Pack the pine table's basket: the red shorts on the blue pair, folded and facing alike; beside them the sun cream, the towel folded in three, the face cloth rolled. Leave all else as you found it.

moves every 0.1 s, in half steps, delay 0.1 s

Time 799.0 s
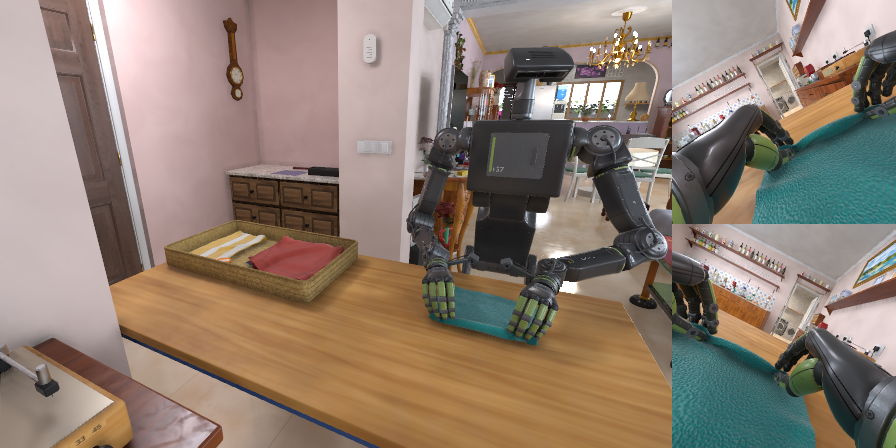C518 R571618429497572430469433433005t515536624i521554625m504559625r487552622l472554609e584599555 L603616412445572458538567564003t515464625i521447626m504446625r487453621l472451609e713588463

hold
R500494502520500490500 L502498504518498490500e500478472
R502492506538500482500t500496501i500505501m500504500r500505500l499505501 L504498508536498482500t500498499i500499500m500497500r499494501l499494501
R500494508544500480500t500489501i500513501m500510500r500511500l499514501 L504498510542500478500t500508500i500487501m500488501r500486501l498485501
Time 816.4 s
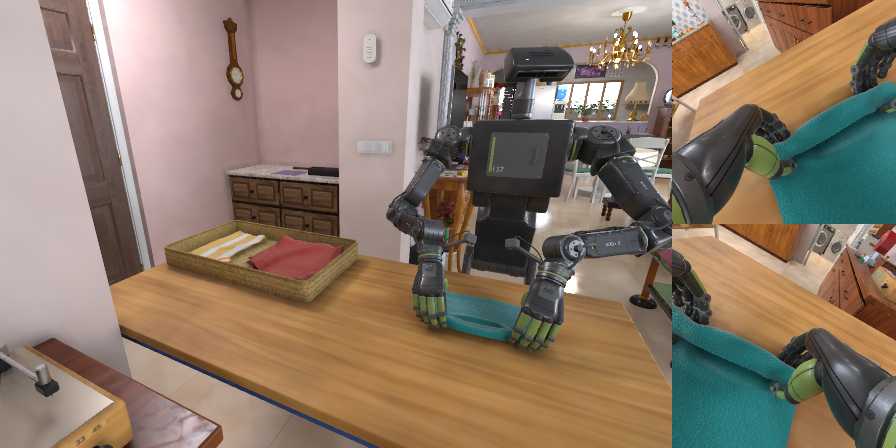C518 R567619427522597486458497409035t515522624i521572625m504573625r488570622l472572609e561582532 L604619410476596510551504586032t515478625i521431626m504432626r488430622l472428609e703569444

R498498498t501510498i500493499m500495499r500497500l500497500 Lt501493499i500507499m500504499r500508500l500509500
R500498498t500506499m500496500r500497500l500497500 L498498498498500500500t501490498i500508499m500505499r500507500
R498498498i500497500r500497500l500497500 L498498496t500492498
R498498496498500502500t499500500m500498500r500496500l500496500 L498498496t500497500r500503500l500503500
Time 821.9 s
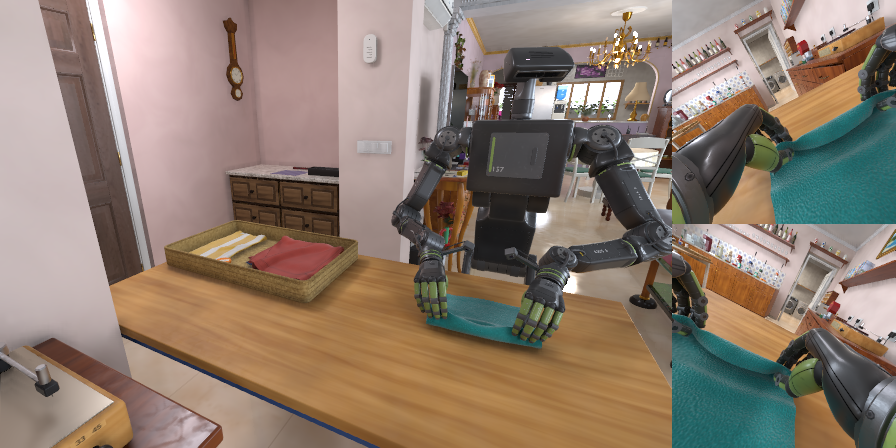C518 R566614425504584446463451421010t515536624i521561625m504561625r488557622l472559609e568591547 L602614407454584472544550575006t515463624i521443625m504441625r488446622l472444609e711581454

R496484492e486486484 L496486492
R496494492500500500500t500501500r500499500l500499500 L496494490500500500500
R494500490496500502500 L496498490496500504500
R494498490494500502500i500499500 L496498490494500504500
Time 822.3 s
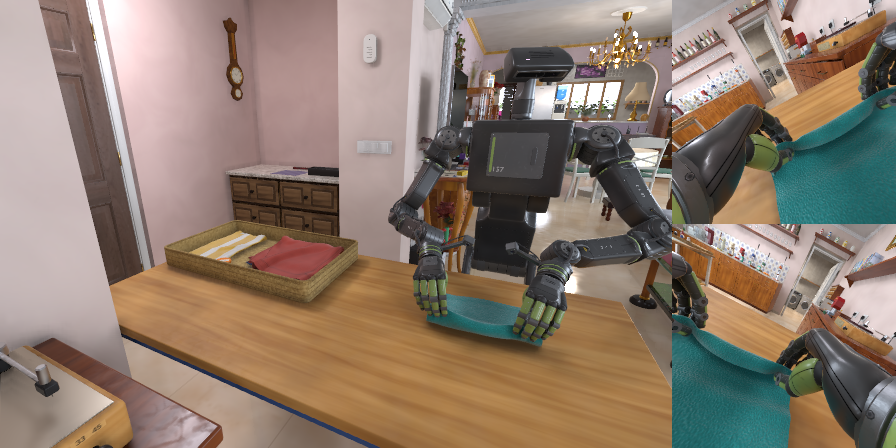C518 R565612423506586450463455419008t516537624i521560625m504560625r488556622l472558609e565589544 L601612405456586475545545577007t515463624i521443625m504441625r488446622l472444609e709578451

R494498490494500504500t500501500m500499500l500499500 L494500490494500504500
R496500488494500504500r500499500 L494500488494500504500
R496504488492500502500 L496504488492500504500
R496506490490500504500t500501500i500499500 L496508492490500506500
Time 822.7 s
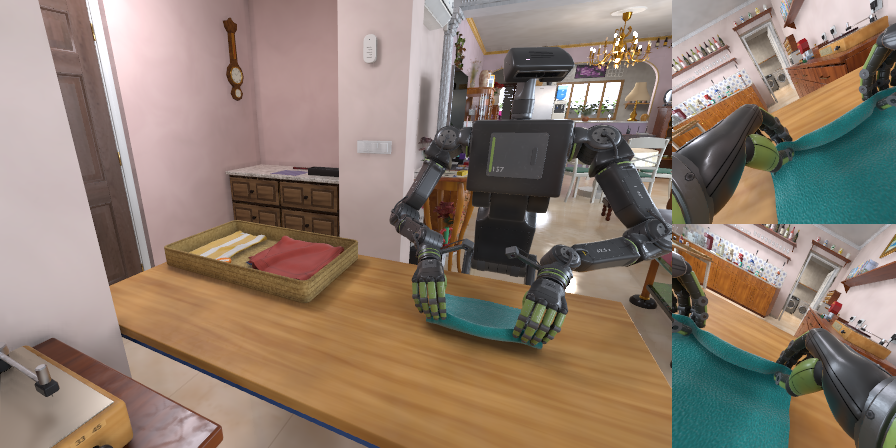C518 R563612421504584446464451421007t516537624i521559625m504559625r488555622l472557609e566589542 L600612402453584472544550575006t515463624i521443625m504441625r488446622l472444609e708579452

R496510494488502506500m500499500l500499500 L496512492490500506500
R496512494488502506500r500499500 L496512492490500506500
R496514494488500504500t500502500i500499500 L496510492488500506500
R496512492488500504500 L498512492488500506500
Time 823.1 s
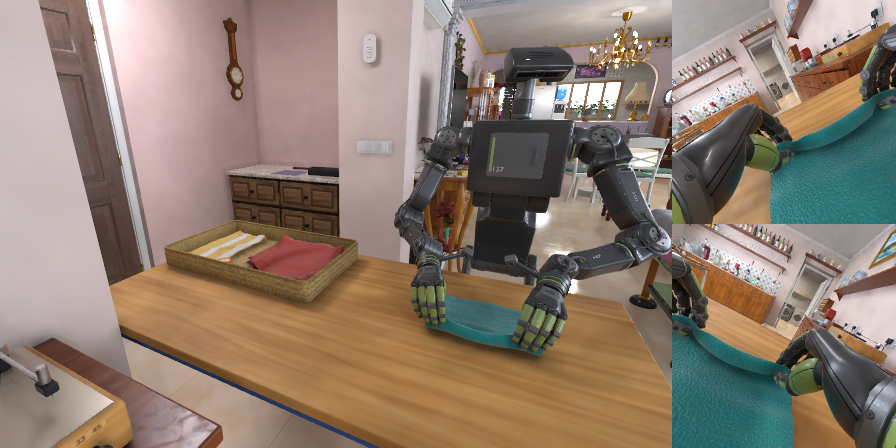C518 R562615418501580440466444425006t516538624i521559625m504559625r488555622l472556609e570592542 L598614399450579466542557571006t515463624i521443625m504441625r488446622l472444609e706583456

R498510496492500504500i500498500m500499500l500499500 L498510496492500504500e490512514
Rm500498499r500499500
hold
Rr500498500l500499500
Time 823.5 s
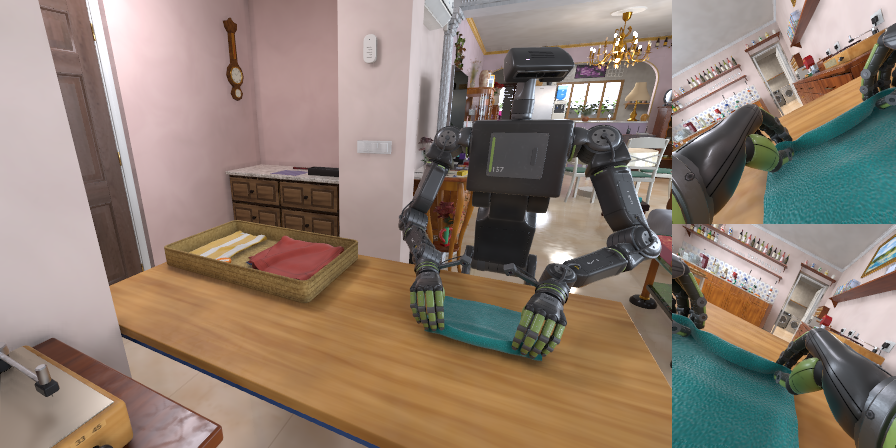C518 R561617417499576435467439428005t516538624i521558626m504558625r488554622l472555609e574593541 L598616398448576461540562567006t515463624i521443625m504441625r488446622l472444609e704586459

Rm500499500
Rt499500500
R502498502498500500500 L500498502498500502500
R504498502496500502500 L502500506490500508500
R504500504494500504500 L504504508484500510500
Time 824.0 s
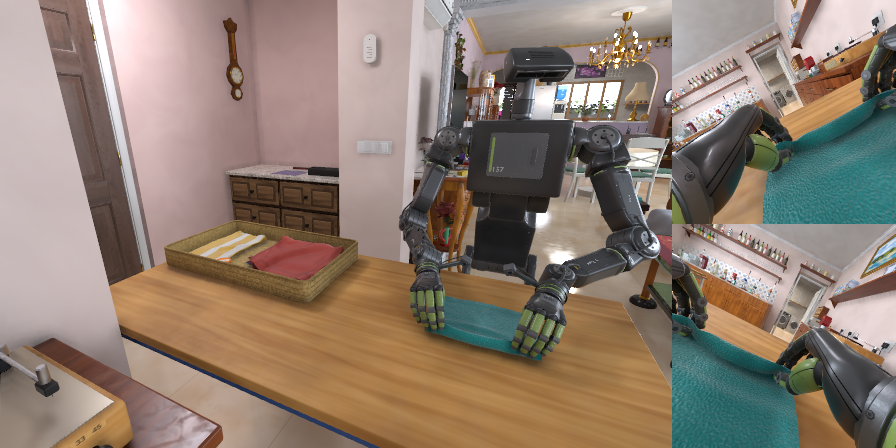C518 R561617417499576435467438429005t515538624i521558626m504557625r488552622l472554609e574594542 L597616398446574460539564567006t515463624i521442625m504441625r488446622l472444609e704586460

L506504508488500506500
R502498504 L502500504
hold
hold
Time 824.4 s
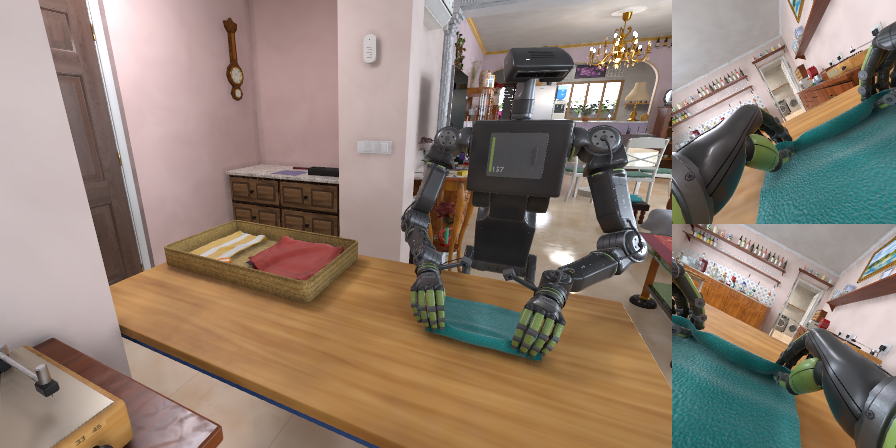C518 R562617417498574433468436430005t515538624i521558626m504557625r488552622l472554609e576595542 L598617399444570455537569562006t515463624i521442625m504441625r488446622l472444609e703591466

R502498502510500496500
R502496504518500492500t500498500i500501500m500501500r500503500l500503500
R502496506522500490500t500495500i500503500m500504500r500507500l500507500
R504496506522500490500t500494500i500505500m500505500r500507499l499509500
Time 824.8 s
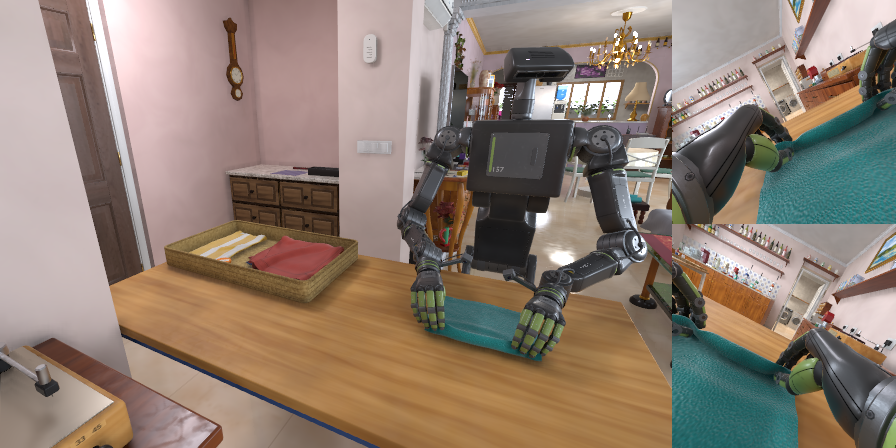C518 R562617418501580439466443425007t515537624i521558625m504558625r488553622l472556609e572593542 L598617398444570455537569562006t515463624i521442625m504441625r488446622l472444609e703591466

R502496504516500492500t500495500r500508500l501508500
Ri500502500r500506500l501505500 L502498502
R502498502
hold
